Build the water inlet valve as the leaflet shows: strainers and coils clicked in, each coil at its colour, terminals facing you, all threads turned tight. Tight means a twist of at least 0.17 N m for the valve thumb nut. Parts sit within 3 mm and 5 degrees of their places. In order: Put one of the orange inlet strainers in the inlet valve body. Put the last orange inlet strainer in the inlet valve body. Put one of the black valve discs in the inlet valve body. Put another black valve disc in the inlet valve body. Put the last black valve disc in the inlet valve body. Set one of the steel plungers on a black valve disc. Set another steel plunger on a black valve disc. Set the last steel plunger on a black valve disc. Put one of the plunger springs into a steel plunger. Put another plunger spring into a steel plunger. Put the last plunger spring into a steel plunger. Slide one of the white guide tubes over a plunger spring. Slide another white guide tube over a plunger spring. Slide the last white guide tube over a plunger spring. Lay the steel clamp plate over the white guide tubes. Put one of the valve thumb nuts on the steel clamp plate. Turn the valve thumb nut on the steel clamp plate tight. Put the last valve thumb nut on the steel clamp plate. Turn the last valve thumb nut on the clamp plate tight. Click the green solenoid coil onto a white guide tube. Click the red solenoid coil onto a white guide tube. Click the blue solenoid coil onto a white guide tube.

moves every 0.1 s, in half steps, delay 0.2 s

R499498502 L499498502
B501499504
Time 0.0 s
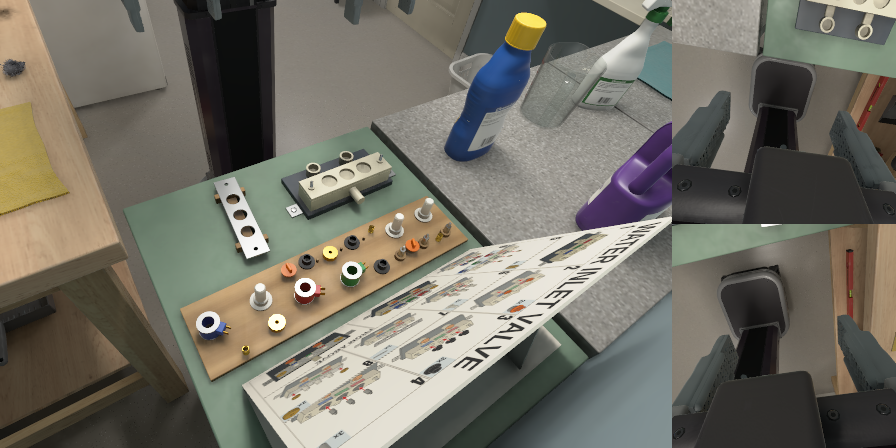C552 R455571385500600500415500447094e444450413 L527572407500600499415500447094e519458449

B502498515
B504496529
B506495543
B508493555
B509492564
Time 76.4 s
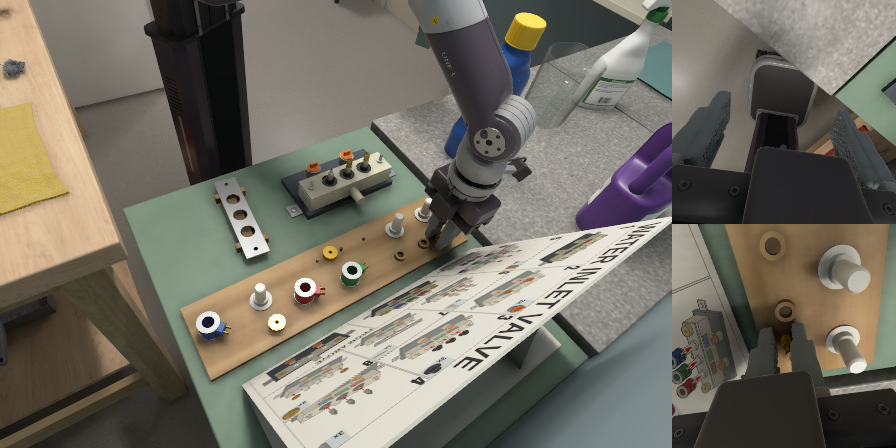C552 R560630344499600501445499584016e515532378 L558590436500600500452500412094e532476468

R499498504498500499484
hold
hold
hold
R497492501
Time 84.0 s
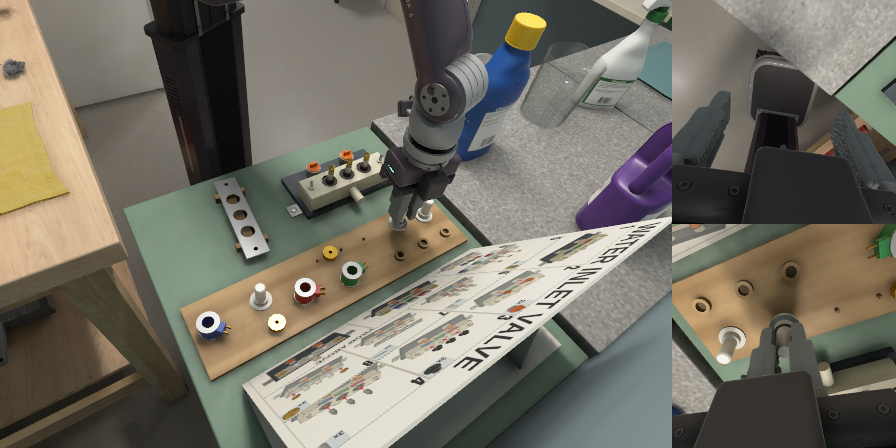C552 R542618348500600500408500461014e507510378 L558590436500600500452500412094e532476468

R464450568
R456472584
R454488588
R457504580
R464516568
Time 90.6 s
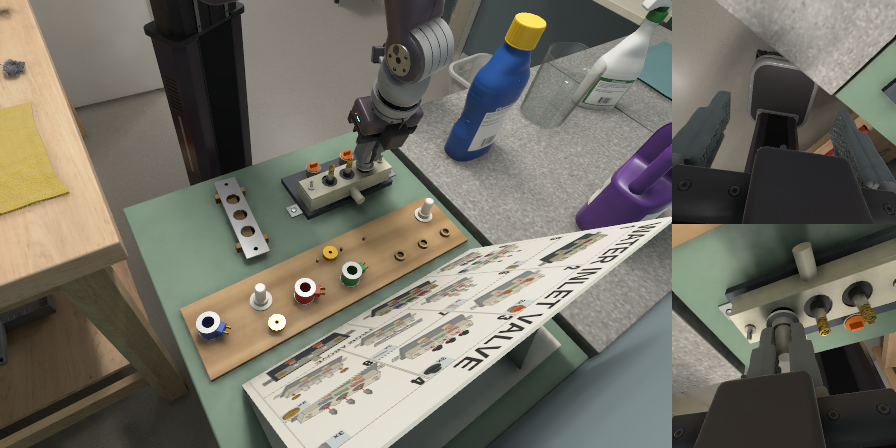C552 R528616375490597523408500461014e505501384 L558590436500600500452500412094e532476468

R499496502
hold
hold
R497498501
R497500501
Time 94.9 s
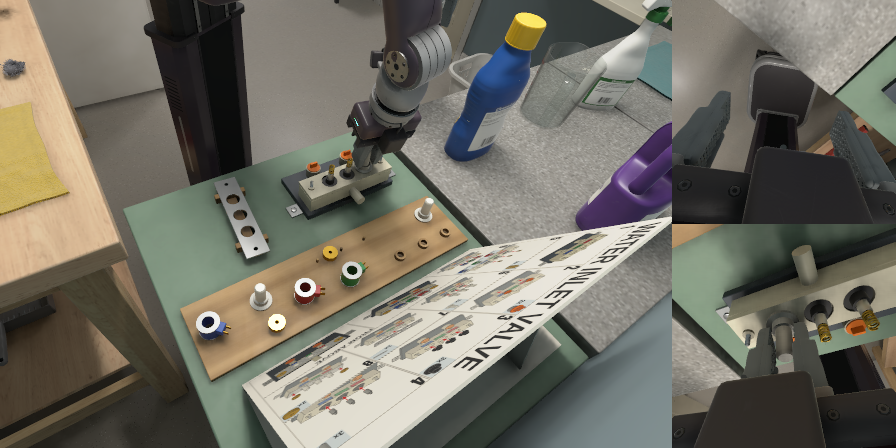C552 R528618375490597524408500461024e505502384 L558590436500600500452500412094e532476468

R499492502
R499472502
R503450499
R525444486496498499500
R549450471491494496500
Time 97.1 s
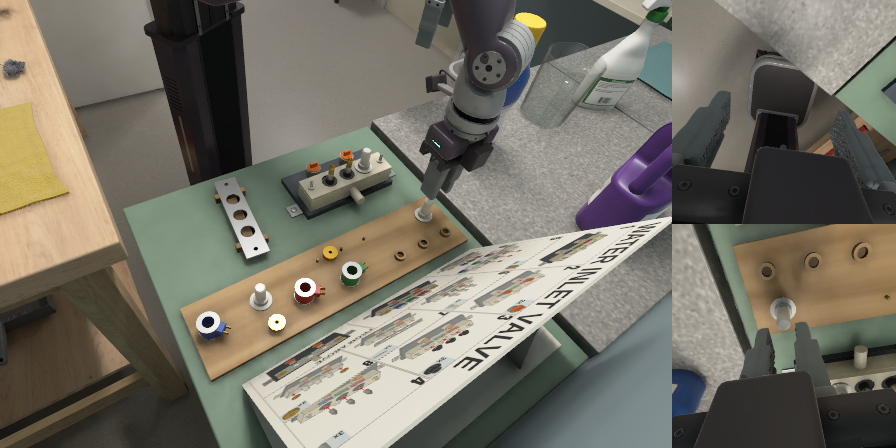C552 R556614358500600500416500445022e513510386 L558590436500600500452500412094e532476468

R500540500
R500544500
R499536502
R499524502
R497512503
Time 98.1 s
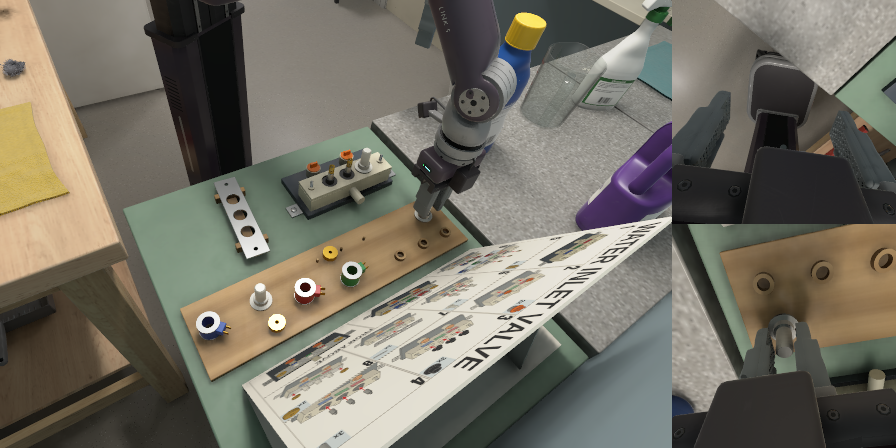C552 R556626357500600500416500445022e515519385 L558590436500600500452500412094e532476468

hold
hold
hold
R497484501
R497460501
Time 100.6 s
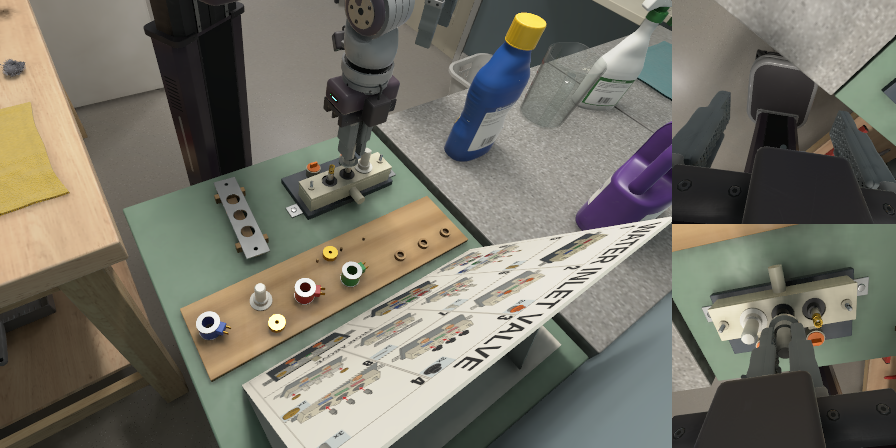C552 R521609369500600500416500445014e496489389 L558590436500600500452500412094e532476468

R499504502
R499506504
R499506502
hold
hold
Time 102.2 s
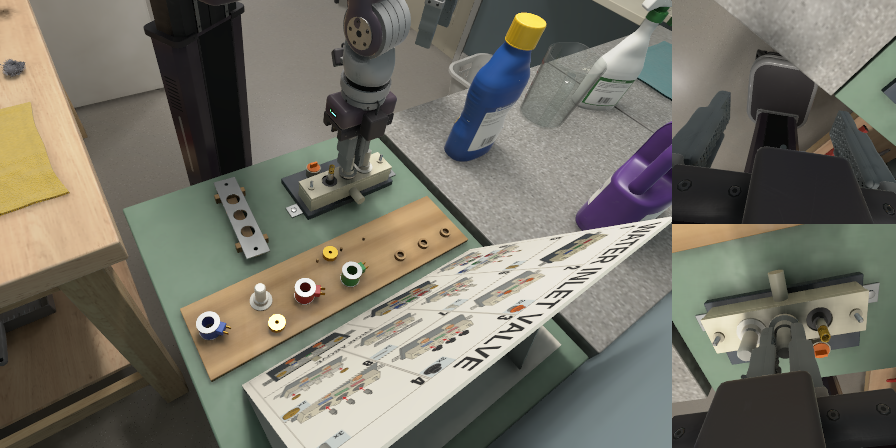C552 R521615370500600500416500445014e499494388 L558590436500600500452500412094e532476468

R499500502
hold
R497492501
R496468499
R493444489
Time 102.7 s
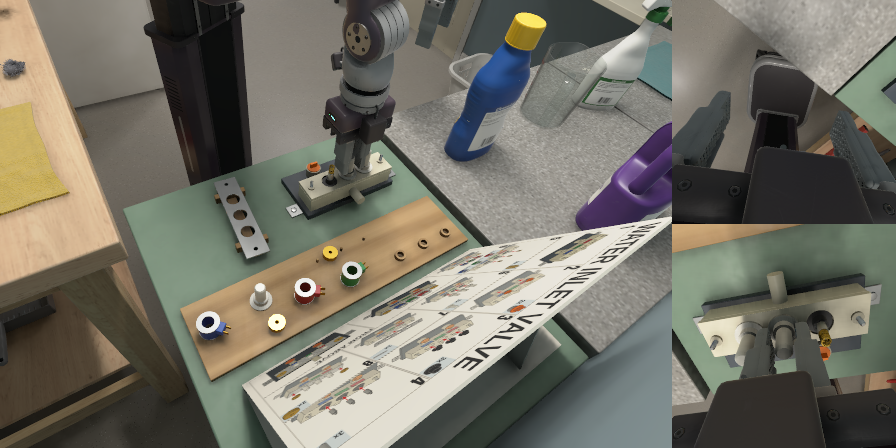C552 R521617370500600500416500445022e499495387 L558590436500600500452500412094e532476468

R477446459
R460466430
R451486409
R447500401
R445506401
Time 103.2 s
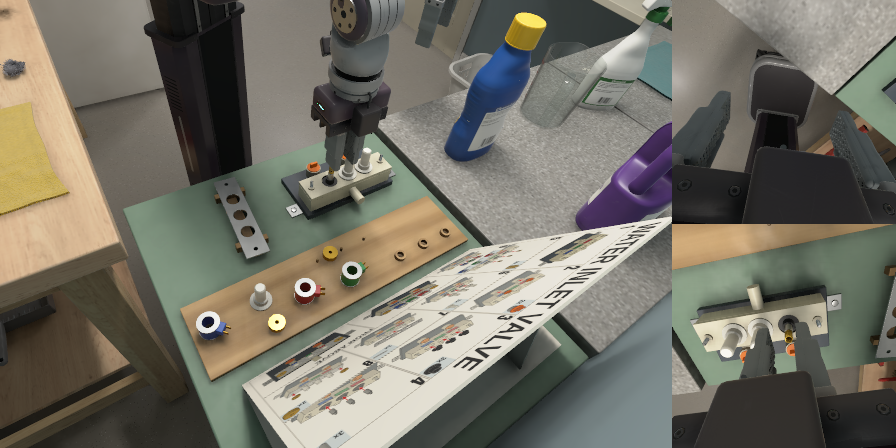C552 R515606358501600500416501445022e492488385 L558590436500600499452500412094e532476468

R445506402
R447506403
R447506403
R445506401
R448510406
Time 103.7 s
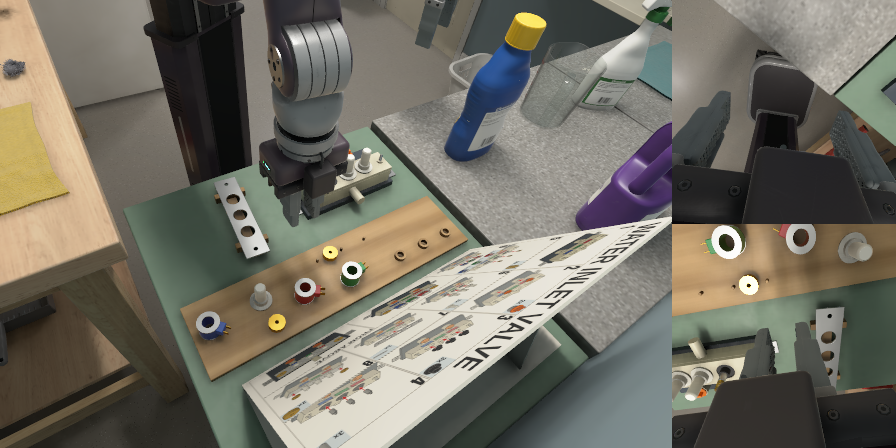C552 R501608331501600501416501445022e482494370 L558590436500600499452500412094e532476468

R459524427
R473534453
R487524478
hold
hold
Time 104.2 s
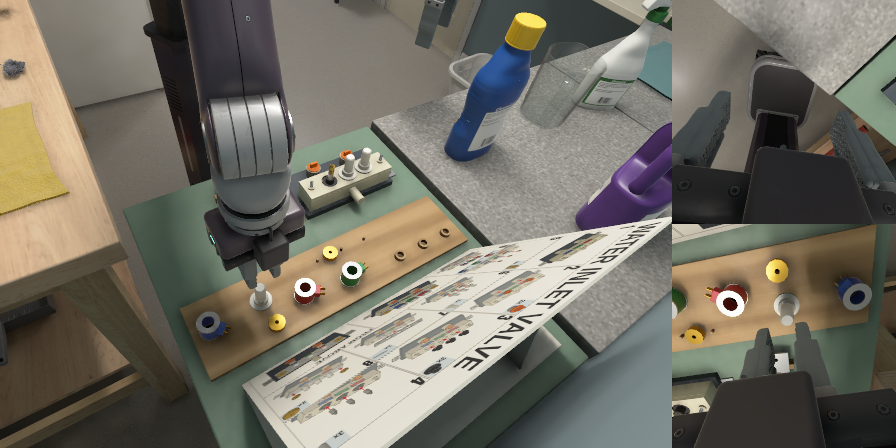C552 R491614312500600501416501445022e475506359 L558590435501600500452500412094e532476468

hold
hold
hold
R499520502
R499540502
R499544502
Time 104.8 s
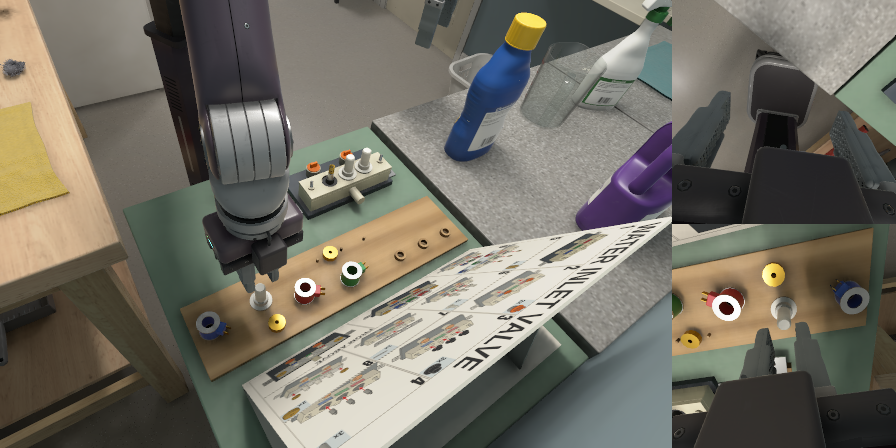C552 R490615312500600500416500445022e475508358 L558590436500600500452500412094e532476468

R499534502
R499522502
R499514502
R499506502
R499504504
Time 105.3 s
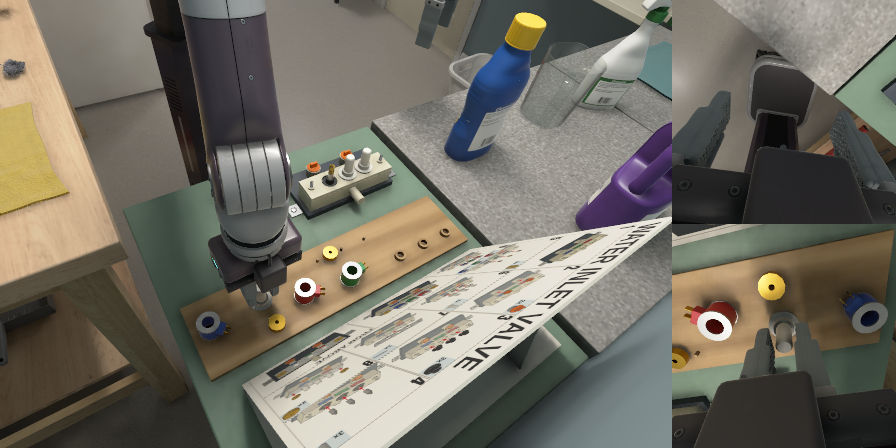C552 R490625311500600501416500445022e475516356 L558590435500600500452500412094e532476468

hold
hold
R499496502500500500478
hold
hold
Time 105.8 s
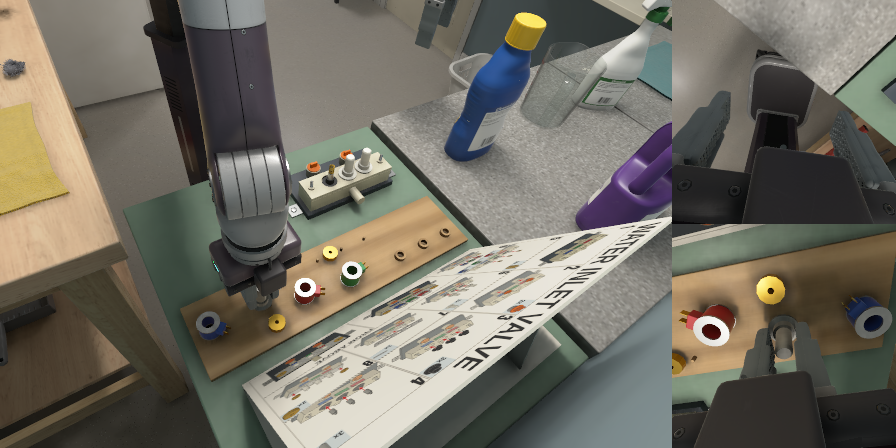C552 R490626311500600500416500445022e475517356 L558590436500600500452500412094e532476468

hold
R499492504
R499468504
R500438504
R504412512
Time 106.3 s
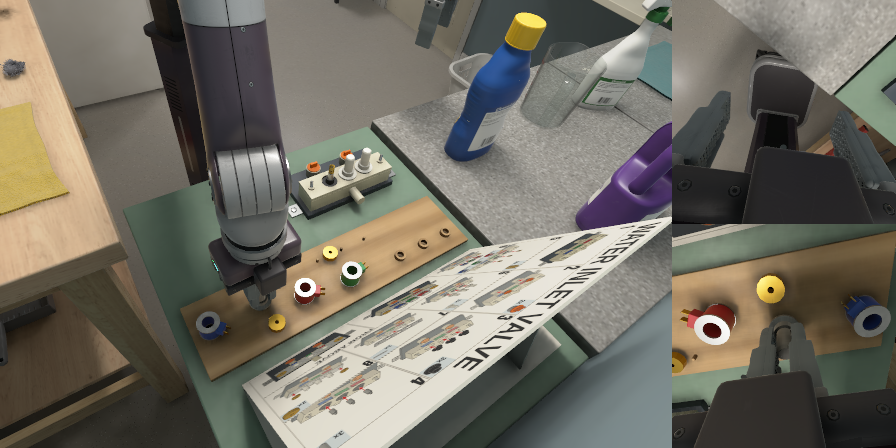C552 R490625311500600500416500445014e475516356 L558590435500600500452500412094e532476468

R510404525
R520424555
R533454583
R540476598
R540488603
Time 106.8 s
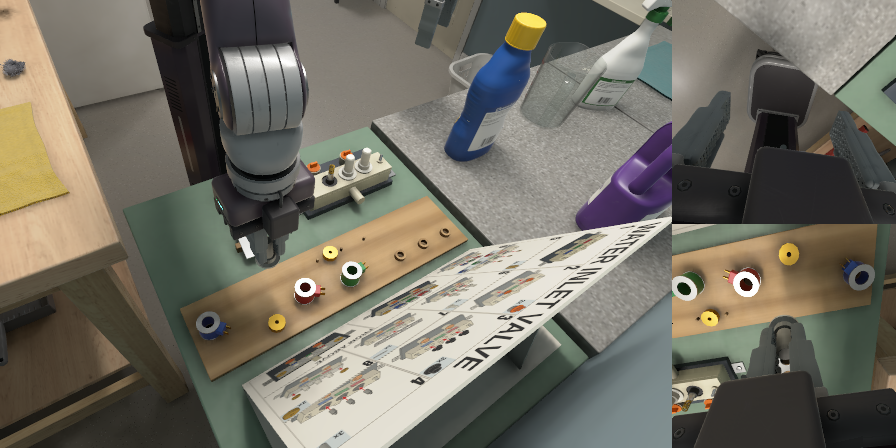C552 R494605319500600499416500445014e476499363 L558590436500600500452500412094e532476468

R542494605
R542496605
R542496603e534472545 Le499500502
R541498601
R538510593
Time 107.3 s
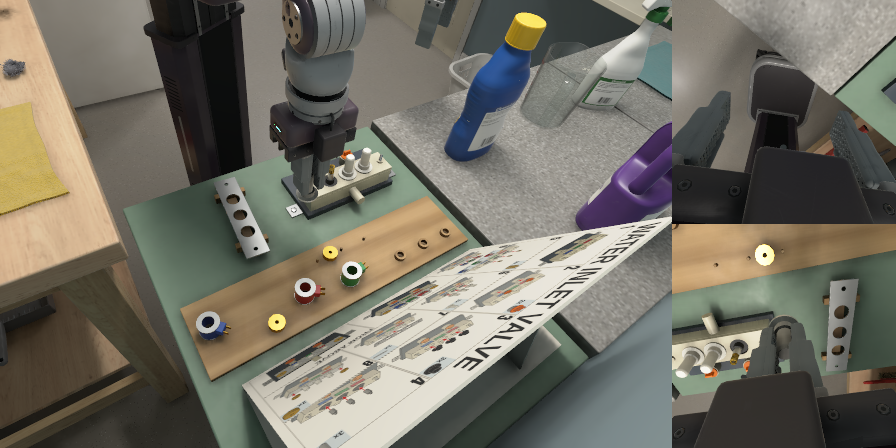C552 R505603346500600500416500445014e483488377 L558590436500600500452500412094e532476468

R531522578
R517528547
R506526519
R500516504
hold
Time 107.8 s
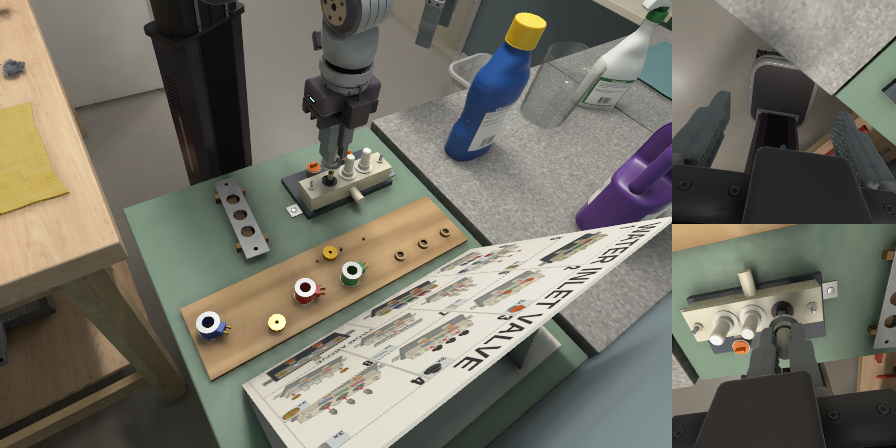C552 R513608365500600500416500445014e492486386 L558590436500600500452500412094e532476468

hold
hold
hold
R499502502
R500504500
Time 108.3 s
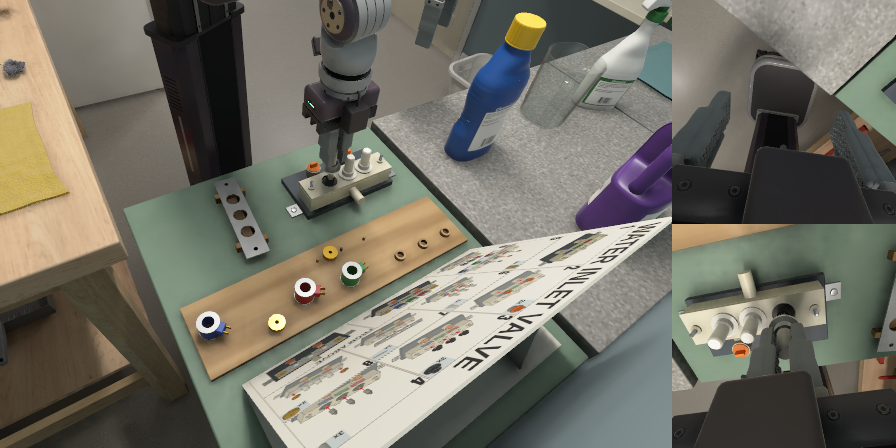C552 R513609365500600500416500445014e493488385 L558590436500600500452500412094e532476468

R502504501
R502504501
R499506502
R499506502
R499504502
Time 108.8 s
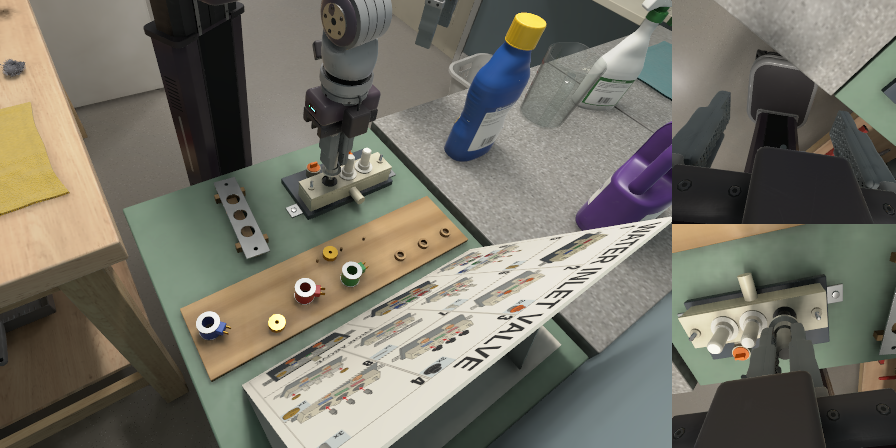C552 R514611364500600501416500445014e493489385 L558590436500600500452500412094e532476468

hold
hold
hold
R499506502
R499516502
R499518504
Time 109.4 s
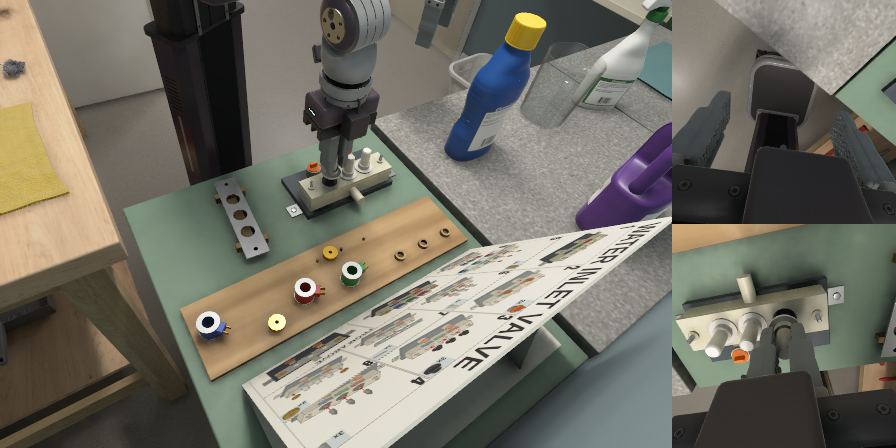C552 R514612364500600500416500445014e494490384 L558590436500600500452500412094e532476468

R499512502
R499506502
hold
hold
hold
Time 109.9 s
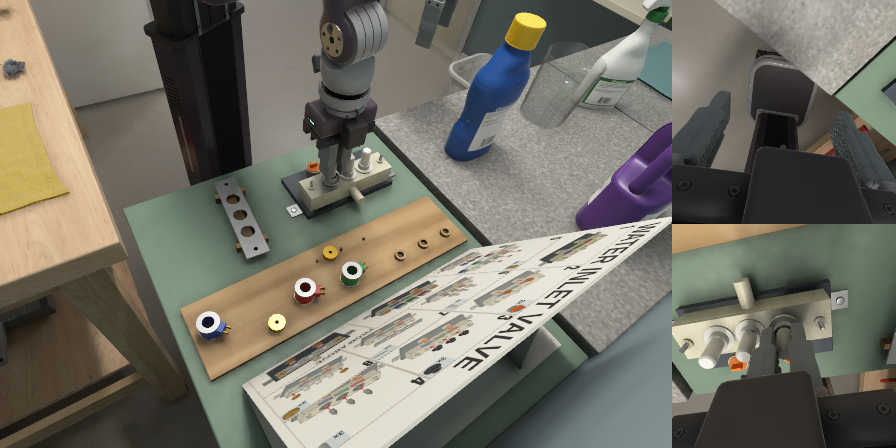C552 R514616364500600501416500445014e495493383 L558590436500600500452500412094e532476468

hold
R499502502
R497508501498500499510
R497506501498500499508
R499500502500500500500
hold
R499494504
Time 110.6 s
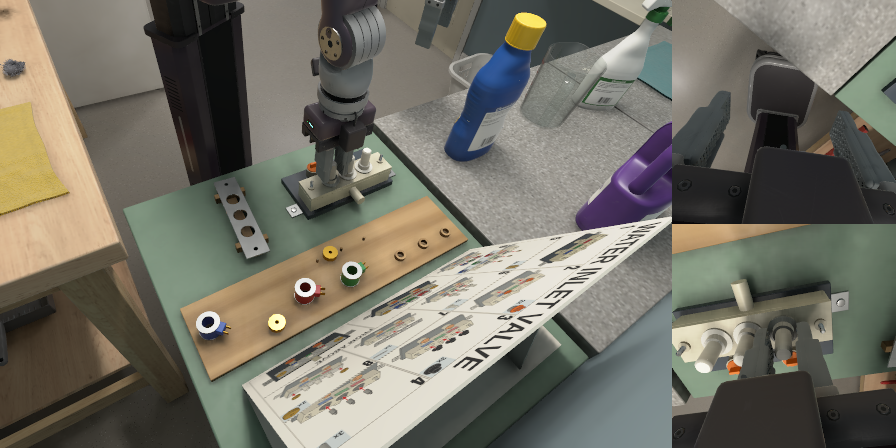C552 R513617364500600500416500445024e495494382 L558590436500600500452500412094e532476468

R497474503
R492454499500500500525
R468448488500502500500
R442458478500504500500
R424480469500506500500
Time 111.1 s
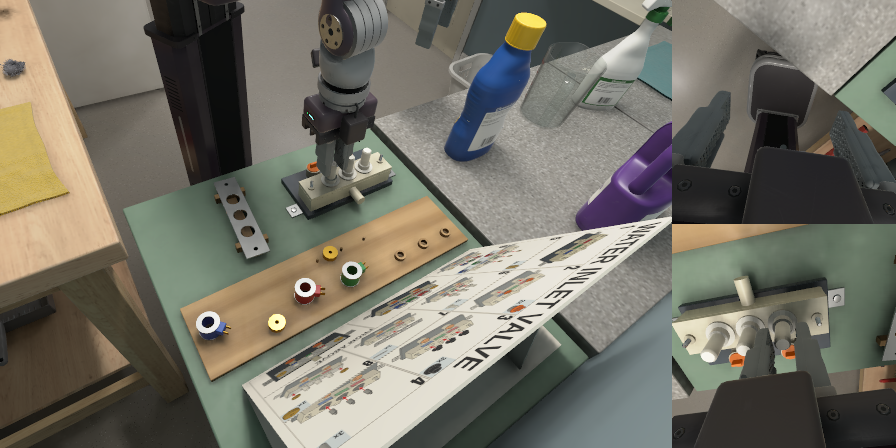C552 R513612364500600500416500445027e493490384 L558590436500600500452500412094e532476468

R415500464499506502500
R414508461499508502500
R413510463499508502500
R416516467499508502500
R425522472499506502500
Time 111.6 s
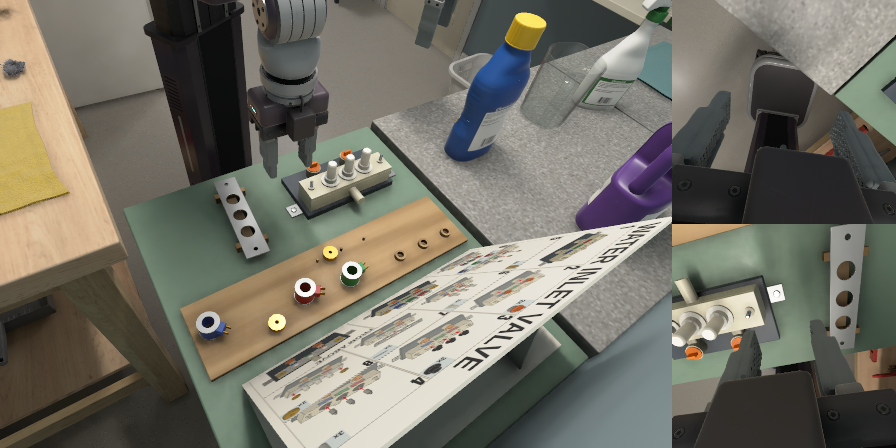C552 R494608355501600500413501450047e480486379 L558590436500600500452500412094e532476468

R449534481499504502500
R474540490
R490526498
hold
hold
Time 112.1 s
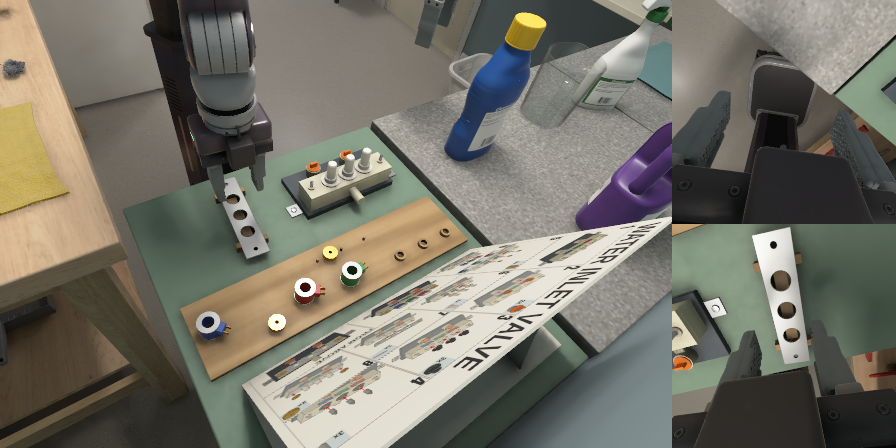C552 R478615348500600500411501454047e470492370 L558590436500600500452500412094e532476468

R499498504
R499504502
R497524501
R497544501500498500500
R499550502
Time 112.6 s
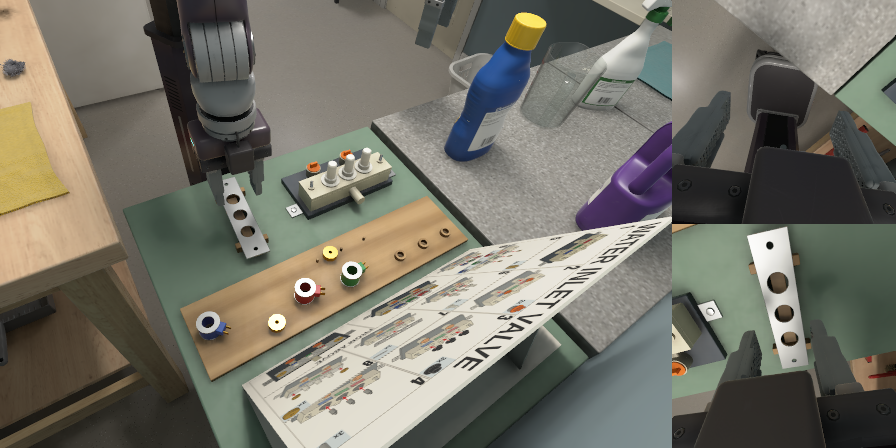C552 R478617348500600500411500454047e471493369 L558590436500600500452500412094e532476468

R499546504
R499532504
R499518502
R499508502
R499504502500500500460
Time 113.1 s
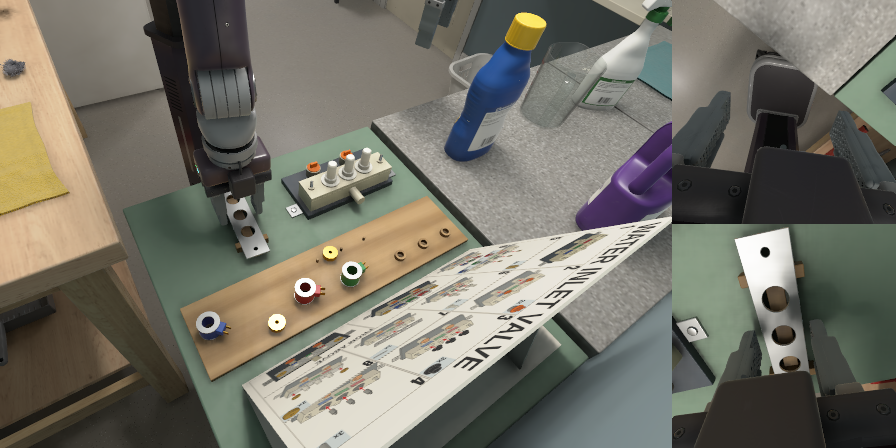C552 R477629348500600500412500453047e472504364 L558590435500600500452500412094e532476468

R499500502500500500460
R499500502498500499463
hold
R499494502
R499470502
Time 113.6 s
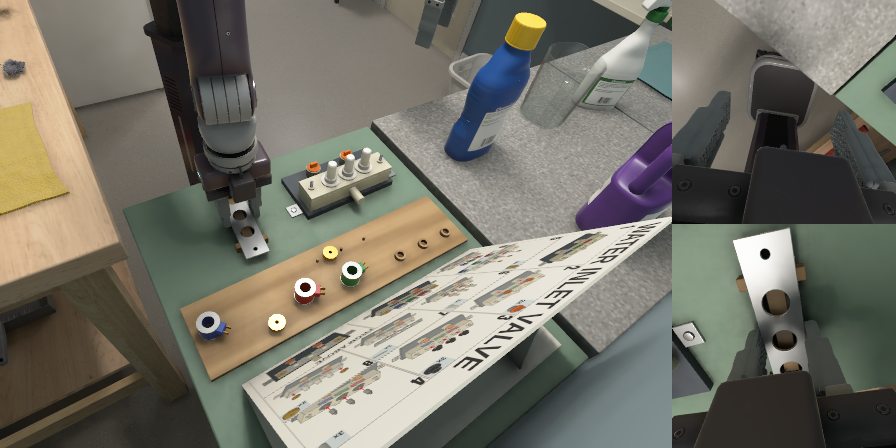C552 R477630348500600500412500453038e472505364 L558590436500600500452500412094e532476468

R501440503500502500500
R507414509502510501500
R520406516502520501500
R547424528502546501500
R571452537504570501500
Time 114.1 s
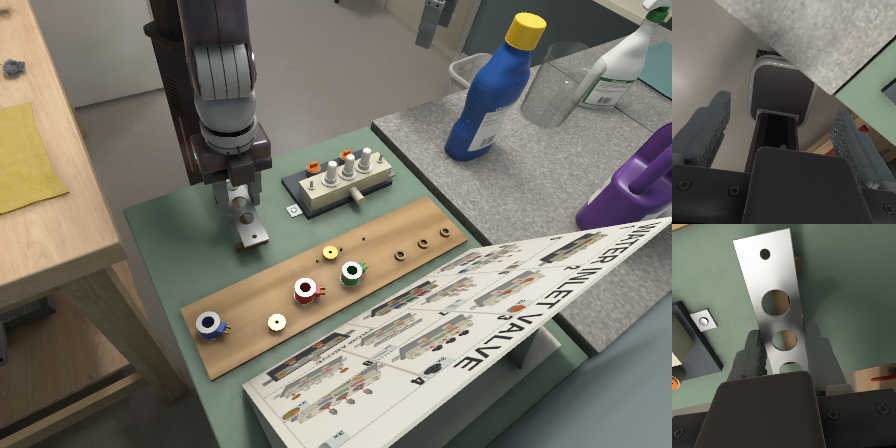C552 R478619348500600500410500456038e471495369 L558590435500600500452500412094e532476468

R584474542504582500500
R589486546505588498500
R591488549503588497500
R589488548503588497500
R587490548503588497500
